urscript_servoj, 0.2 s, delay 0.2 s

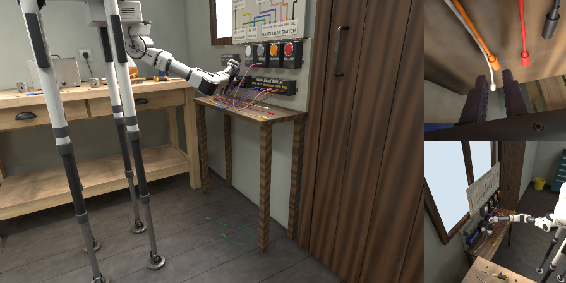R joints 43 58 -76 91 86 -73 -45, 794 162 805, 6 65 -76, -100 10 0, 20. Torso joints 616. Base. Camera -113 -1271 1061, 46 82 -33, 86 -50 -5
servoj([0.7564, 1.0208, -1.3283, 1.5900, 1.5061, -1.2775, -0.7922])
rq_move(209)
set_torso([0.616])
set_base([0.000, 0.000, 0.0000])

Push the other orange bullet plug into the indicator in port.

servoj([0.7201, 1.0073, -1.3314, 1.5434, 1.5048, -1.2675, -0.8390])
set_base([0.000, 0.000, 0.0003])
